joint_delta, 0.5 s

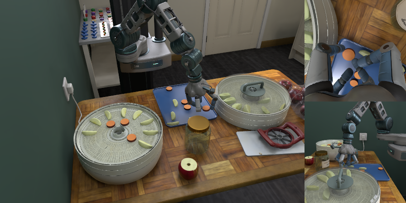R joints 22 -62 37 108 -6 24 154, 519 240 55, 7 19 -98, -35 -91 -21, 32, tips 0 -52 157, 21 0 125, 0 -1 149, -21 0 125. Torso joints 585. Base. Camera 1352 -114 772, -79 12 -60, 18 98 -5

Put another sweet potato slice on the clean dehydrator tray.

R558503400523502577537485t500503500i500500500m500497498r500500500 T499 B500500500
